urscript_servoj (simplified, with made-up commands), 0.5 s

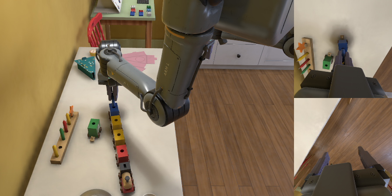R joints -24 14 -12 123 53 -99 -36, 266 -287 165, 0 0 -100, 0 -100 0, 94. L joints 4 -2 -14 87 -27 -92 -12, 426 107 112, 0 0 -100, -80 -60 0, 11. Torso joints 595. Base. Camera -202 679 800, 48 -60 -64, -77 -64 2
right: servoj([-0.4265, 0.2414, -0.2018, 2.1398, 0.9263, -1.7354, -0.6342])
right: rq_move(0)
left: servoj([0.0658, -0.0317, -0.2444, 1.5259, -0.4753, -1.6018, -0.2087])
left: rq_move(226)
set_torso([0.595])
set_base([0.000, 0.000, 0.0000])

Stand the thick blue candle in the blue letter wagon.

left: servoj([0.0734, -0.0170, -0.2624, 1.4879, -0.4665, -1.5629, -0.2005])
left: rq_move(237)
set_base([0.000, 0.000, 0.0001])
